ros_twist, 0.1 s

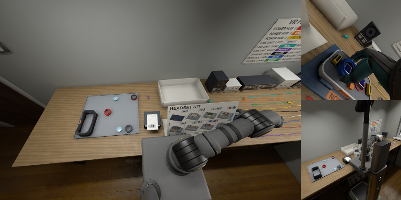R 284 -504 840, 0 0 -100, 100 2 0, 51, tips 13 7 104, 18 71 105, 3 70 105. Base. Head -5 55. Camera 11 151 1541, 57 -5 -82, -9 -100 0

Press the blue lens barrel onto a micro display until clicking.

twist: {linear: {x: -0.001, y: 0.001, z: 0.012}, angular: {x: 0.00, y: 0.00, z: 0.00}}
gripper: {position: 0.054}
thumb: {thumb_x: 0.000, thumb_y: -0.010, thumb_z: 0.000}
index: {index_x: 0.000, index_y: 0.000, index_z: 0.000}
middle: {middle_x: 0.000, middle_y: 0.000, middle_z: 0.000}
cmd_vel: {linear: {x: 0.000, y: 0.000}, angular: {z: 0.00}}
head: {pan: 0.00, tilt: 0.00}
